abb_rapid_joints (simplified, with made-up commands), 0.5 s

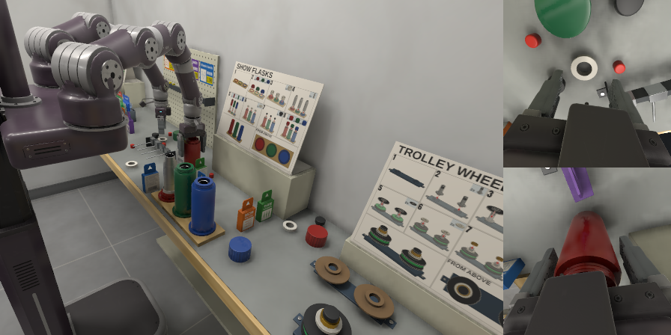R joints -33 74 -3 77 0 31 -54, 466 75 97, -1 -1 -100, 100 -4 -1, 90. L joints 28 70 22 50 0 38 -60, 501 429 72, 0 0 -100, -52 -85 0, 68. Torso joints 853. Base. Camera -95 -855 598, 63 63 -46, 74 -66 10
T_ROB_R: MoveAbsJ [-33.1,74.5,-2.9,77.5,-0.1,31.5,-54.5], v10, fine, tool0;
T_ROB_R: g_MoveTo 89.7;
T_ROB_L: MoveAbsJ [28.5,70.0,22.4,49.6,0.1,38.0,-59.9], v10, fine, tool0;
T_ROB_L: g_MoveTo 68.0;
Set_torso [853.2];
Set_base [0.0,0.0,0.0];

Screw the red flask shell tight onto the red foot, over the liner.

T_ROB_R: MoveAbsJ [-33.0,74.7,-3.0,77.2,-0.1,31.7,-54.5], v10, fine, tool0;
T_ROB_R: g_MoveTo 61.0;
T_ROB_L: MoveAbsJ [28.5,70.1,22.4,49.5,0.1,38.1,-59.9], v10, fine, tool0;
